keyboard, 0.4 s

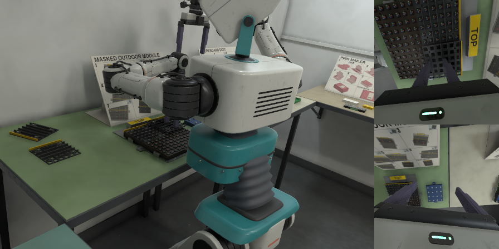R 48 239 1481, 0 100 0, 80 0 60, 128. L -2 497 1220, 0 100 0, -77 0 64, 41. Base. Camera 551, 5 38 92, 99 -13 0

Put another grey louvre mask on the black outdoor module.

L> a2 f10 s1 x13
